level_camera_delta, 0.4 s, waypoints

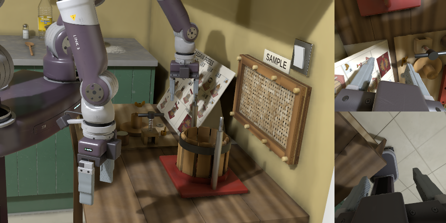R -117 482 865, 0 100 0, -26 0 -96, 94. L 88 449 1461, 5 100 1, -100 5 6, 66. Base. Camera 624, 2 33 94, 100 -7 0

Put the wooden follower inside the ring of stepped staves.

R500500500 L400519548499456504500 B500500500
